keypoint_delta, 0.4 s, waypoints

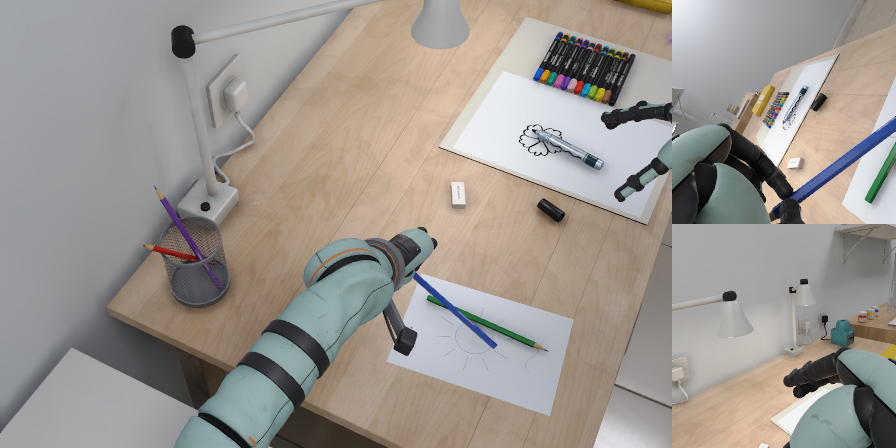R 293 626 607, -77 63 12, 6 -12 99, 81, tips 13 -10 103, 18 89 104, 3 90 105. L 79 806 587, 2 94 33, -65 26 -71, 0, tips 14 -30 90, 16 -45 92, 5 -37 53. Camera 910, -1 77 63, 100 1 0

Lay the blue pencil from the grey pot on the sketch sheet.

R500500500500499500500499500 L524552480530504484525502488t500495498i501506496m500500500
